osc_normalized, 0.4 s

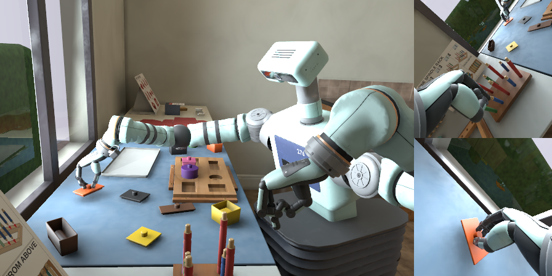R 723 -252 840, 0 0 -100, 94 -35 0, 9, tips 13 30 104, 20 52 105, 6 51 105. L 477 354 1001, 0 0 -100, -87 49 0, 0, tips 18 -37 68, 14 -41 105, 5 -37 63. Base. Camera 753 699 1247, -39 -88 -26, -92 39 5

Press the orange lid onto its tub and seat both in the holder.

[-0.481, -0.193, 0.111, 0.006, -0.005, 0.461, 0.79, -0.002, -0.008, 0.006, 0.002, 0.014, 0.003, -0.002, 0.013, 0.003, 0.000, -0.002, 0.001, 0.000, 0.000, 0.000, 1.00, 0.000, 0.000, 0.000, 0.000, 0.000, 0.000, 0.000, 0.000, 0.000, 0.000, 0.000, 0.000]
